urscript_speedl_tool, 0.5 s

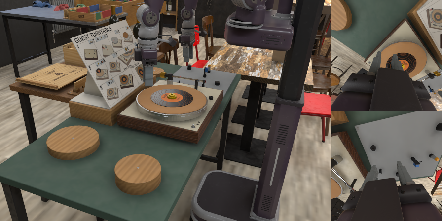R 127 469 1514, 6 100 -2, 37 0 93, 56. L -54 397 1003, -1 100 1, -21 -1 98, 32. Base. Camera 608, 1 46 89, 100 -2 0

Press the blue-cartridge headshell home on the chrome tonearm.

speedl(in_tool([-0.038, 0.184, 0.091, 0.03, -0.67, -0.01]), a=5) # right
rq_move(102) # right
speedl(in_tool([-0.001, 0.000, 0.000, 0.00, 0.00, 0.00]), a=5) # left
rq_move(169) # left
set_base([0.000, 0.000, 0.000])
